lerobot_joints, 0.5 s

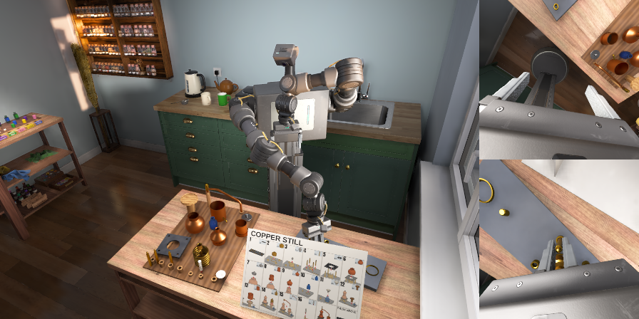R joints 83 -9 -114 50 -57 -1 -48, 647 18 81, 24 9 -97, 34 -94 0, 14. L joints 127 -8 -88 115 -69 31 -140, 311 -62 386, 0 0 -100, 0 -100 0, 110. Torso joints 788. Base. Camera 1572 -279 1079, -86 0 -51, 4 100 -7
{"right_j1.pos": 83.3, "right_j2.pos": -8.7, "right_j3.pos": -113.8, "right_j4.pos": 49.5, "right_j5.pos": -57.1, "right_j6.pos": -0.8, "right_j7.pos": -47.9, "right_grip.pos": 13, "left_j1.pos": 127.0, "left_j2.pos": -8.4, "left_j3.pos": -88.2, "left_j4.pos": 114.9, "left_j5.pos": -68.9, "left_j6.pos": 30.9, "left_j7.pos": -140.2, "left_grip.pos": 100, "t1.pos": 788.0, "forward.pos": 0.0, "left.pos": 0.0, "turn_left.pos": 0.0}

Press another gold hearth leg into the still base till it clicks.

{"right_j1.pos": 83.5, "right_j2.pos": -9.1, "right_j3.pos": -113.9, "right_j4.pos": 48.9, "right_j5.pos": -57.6, "right_j6.pos": -0.1, "right_j7.pos": -48.1, "right_grip.pos": 19, "left_j1.pos": 127.0, "left_j2.pos": -8.4, "left_j3.pos": -88.3, "left_j4.pos": 115.1, "left_j5.pos": -68.9, "left_j6.pos": 30.8, "left_j7.pos": -140.1, "left_grip.pos": 100, "t1.pos": 788.1, "forward.pos": 0.0, "left.pos": 0.0, "turn_left.pos": 0.0}
